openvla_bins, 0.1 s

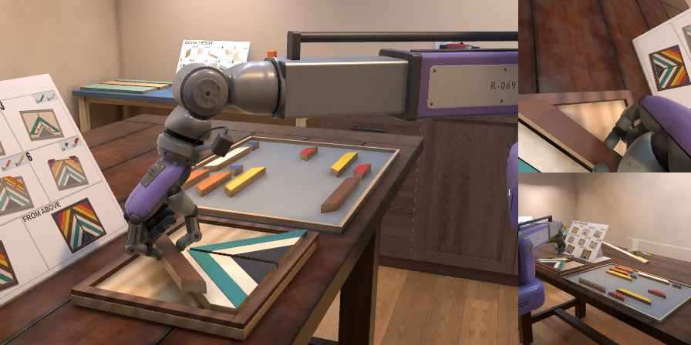R -120 114 860, 25 90 37, -89 36 -27, 3, tips 17 30 105, 18 63 105, 7 33 70, -8 29 64, -17 31 57. Base. Camera 392, 1 -96 -27

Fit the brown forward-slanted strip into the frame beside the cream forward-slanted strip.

128 130 129 130 128 131 0 128 128 128 128 128 128 128 128 128 128 128 128 128 128 128 128 128 128
